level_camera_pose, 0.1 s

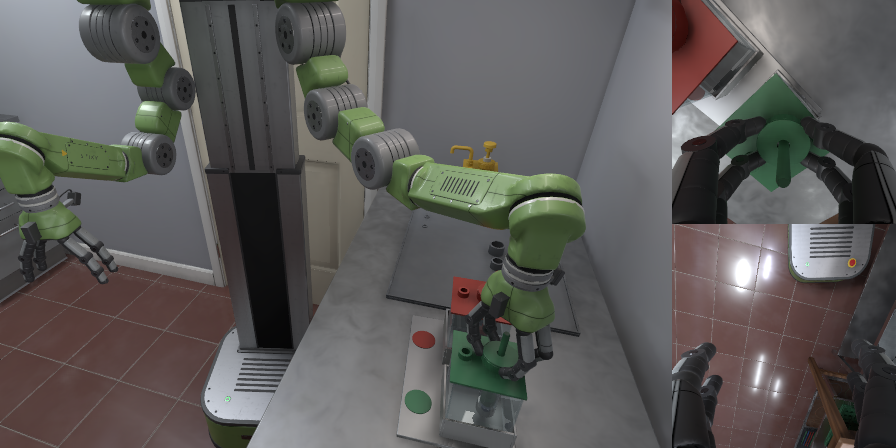R -531 482 627, 0 100 0, 100 0 -5, 126, tips 18 -74 147, 18 74 147, -18 74 147, -18 -74 147. L 247 491 420, -1 100 -1, 50 0 -87, 31, tips 19 22 146, 18 -25 146, -18 -24 146, -18 23 146. Base. Camera 1454, -1 52 86, 100 1 0
R367621407500600500600500495126t500500500i500500500m500500500r500500500 L562623355499600499550500413031t500500500i500500500m500500500r500500500 B500500500

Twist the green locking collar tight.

L562623355499600500500500400017t499473488i500538481m500539480r500462480
